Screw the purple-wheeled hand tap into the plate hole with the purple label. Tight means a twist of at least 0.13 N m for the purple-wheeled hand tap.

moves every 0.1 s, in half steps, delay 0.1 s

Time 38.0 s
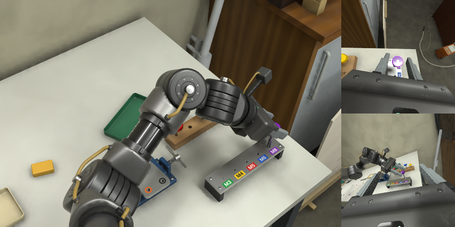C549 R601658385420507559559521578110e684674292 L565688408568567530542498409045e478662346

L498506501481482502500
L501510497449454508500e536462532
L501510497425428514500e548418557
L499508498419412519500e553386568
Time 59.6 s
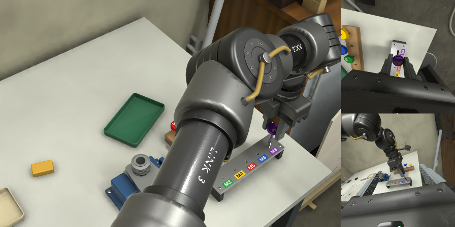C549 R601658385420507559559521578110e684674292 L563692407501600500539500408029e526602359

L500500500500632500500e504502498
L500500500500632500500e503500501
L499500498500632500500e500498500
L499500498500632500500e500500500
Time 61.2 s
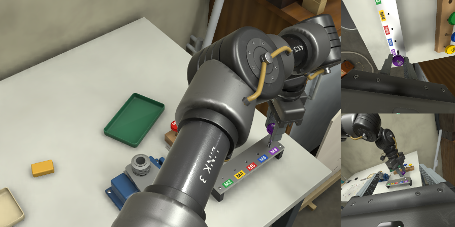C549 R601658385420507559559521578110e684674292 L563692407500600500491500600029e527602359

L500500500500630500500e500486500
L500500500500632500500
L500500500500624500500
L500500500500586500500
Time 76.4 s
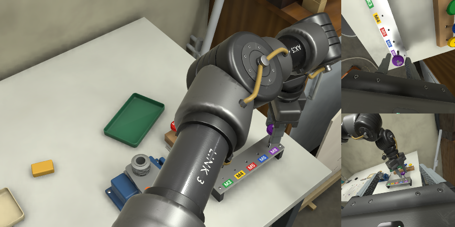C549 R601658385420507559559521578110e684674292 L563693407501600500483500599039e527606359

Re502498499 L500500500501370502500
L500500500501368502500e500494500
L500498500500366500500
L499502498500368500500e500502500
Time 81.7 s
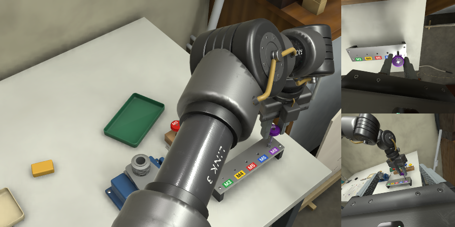C549 R601658385420507559559521578110e684674292 L563694407500600500594500533029e527597358

hold
hold
hold
L499482498502498499540
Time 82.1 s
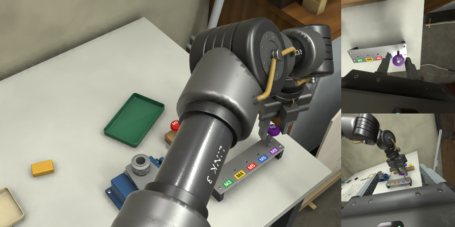C549 R601658385420507559559521578110e684674292 L563693407500600500595500530039e527597358

L498464495504496498500
L493448490511488495500e450446507
L491444484517478490500
L488446479522472486500
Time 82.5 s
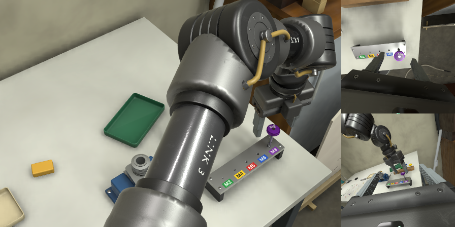C549 R601658385420507559559521578110e684674292 L562685405503600507593494538079e519588359

L487452475523472483500
L488460473522472481500
L489462474522474481500
L490468478517478484500
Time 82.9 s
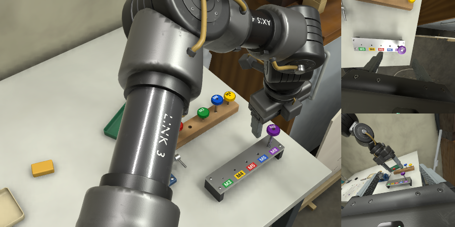C549 R601658385420507559559521578110e684674292 L560678401511597522584479551079e507580360

L491474484512484488500
L496484491506492493500
L498494496
hold
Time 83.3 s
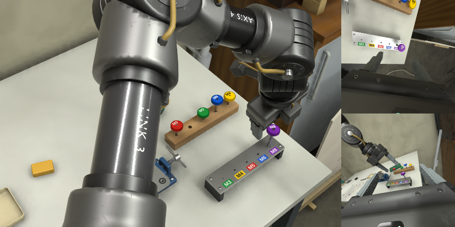C549 R601658385420507559559521578110e684674292 L559673398516594530577469556079e498575359

hold
hold
hold
hold
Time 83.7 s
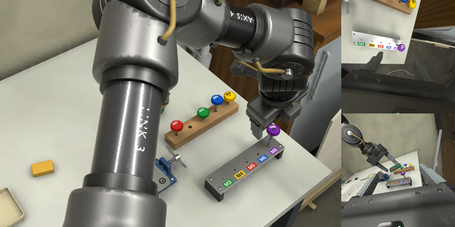C549 R601658385420507559559521578110e684674292 L559673398516594530577469556079e498575359

hold
hold
hold
hold
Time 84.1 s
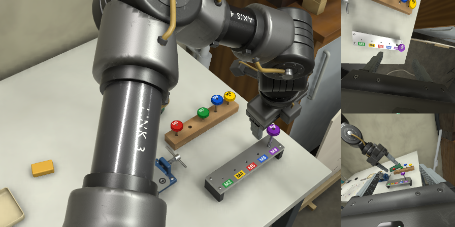C549 R601658385420507559559521578110e684674292 L559673398516594530577469556079e498575359

done
